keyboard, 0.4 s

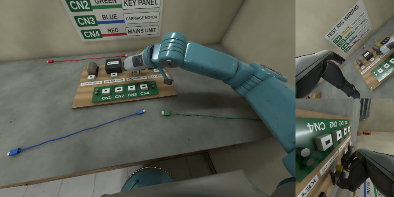R -58 293 371, -11 67 73, -99 0 -15, 11, tips 17 28 106, 18 66 108, 6 43 74. L -260 35 200, 0 100 0, 15 0 -99, 96, tips 15 12 123, 21 -106 124, 4 -106 125. Base. Camera 1140, 0 83 56, 100 0 0

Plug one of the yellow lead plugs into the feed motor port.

R> x8 thumb 1 5 0 index 0 -7 0
